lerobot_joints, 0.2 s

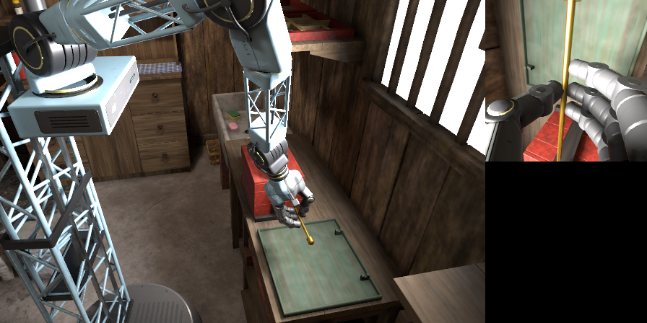R joints 33 68 28 119 29 -27 116, 651 -41 203, 37 6 -93, -92 -15 -37, 2, tips 0 -15 175, 30 11 178, 0 10 178, -30 9 178. Torso joints 889. Base. Camera 449 -827 937, 4 83 -56, 100 -5 -1
{"j1.pos": 32.9, "j2.pos": 68.3, "j3.pos": 27.6, "j4.pos": 119.4, "j5.pos": 28.8, "j6.pos": -27.1, "j7.pos": 116.4, "grip.pos": 1, "thumb_x.pos": 0.0, "thumb_y.pos": -15.2, "thumb_z.pos": 175.4, "index_x.pos": 30.3, "index_y.pos": 10.7, "index_z.pos": 178.3, "middle_x.pos": 0.0, "middle_y.pos": 10.2, "middle_z.pos": 177.8, "ring_x.pos": -30.3, "ring_y.pos": 9.3, "ring_z.pos": 178.2, "t1.pos": 889.0, "forward.pos": 0.0, "left.pos": 0.0, "turn_left.pos": 0.0}

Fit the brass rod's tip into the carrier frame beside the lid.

{"j1.pos": 32.6, "j2.pos": 68.3, "j3.pos": 27.7, "j4.pos": 119.5, "j5.pos": 29.0, "j6.pos": -27.4, "j7.pos": 116.5, "grip.pos": 0, "thumb_x.pos": 0.0, "thumb_y.pos": 5.7, "thumb_z.pos": 165.4, "index_x.pos": 30.3, "index_y.pos": -1.0, "index_z.pos": 173.0, "middle_x.pos": 0.0, "middle_y.pos": -0.2, "middle_z.pos": 173.1, "ring_x.pos": -30.3, "ring_y.pos": -3.5, "ring_z.pos": 172.8, "t1.pos": 889.0, "forward.pos": 0.0, "left.pos": 0.0, "turn_left.pos": 0.0}
